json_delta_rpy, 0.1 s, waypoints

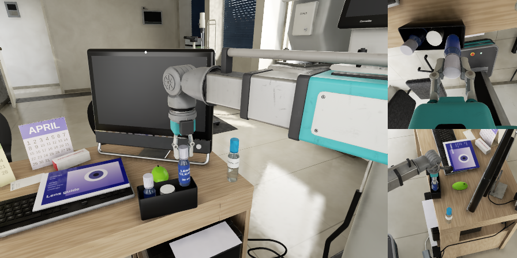R 637 211 172, 0 1 -100, -11 -99 -1, 24. Camera 134 418 465, 84 -40 -38, -43 -90 -1

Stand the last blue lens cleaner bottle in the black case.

{"arm": {"position": {"x": 0.3, "y": 0.2, "z": -38.5}, "rotation": {"roll": 0.0, "pitch": 0.2, "yaw": -0.6}, "grip": 0.19}}
